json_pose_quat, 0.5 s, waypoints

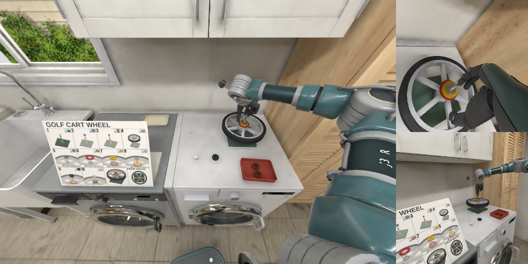R 578 -387 1037, 1 -3 -100, 41 -91 3, 53, tips 15 13 124, 24 81 126, 6 81 126, -10 40 66, -22 39 60. Base. Camera 132 -27 1454, 68 -19 -71, -27 -96 0
{"arm": {"position": [0.578, -0.387, 1.037], "rotation": [0.016, 0.978, 0.208, 0.001], "gripper": 0.053, "thumb": [0.015, 0.013, 0.124], "index": [0.024, 0.081, 0.126], "middle": [0.006, 0.081, 0.126], "ring": [-0.010, 0.040, 0.066], "little": [-0.022, 0.039, 0.060]}, "base": [0.000, 0.000, 0.000]}

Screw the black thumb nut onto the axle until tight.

{"arm": {"position": [0.497, -0.229, 0.946], "rotation": [0.015, 0.978, 0.207, -0.002], "gripper": 0.054, "ring": [-0.010, 0.040, 0.065], "little": [-0.021, 0.039, 0.060]}}
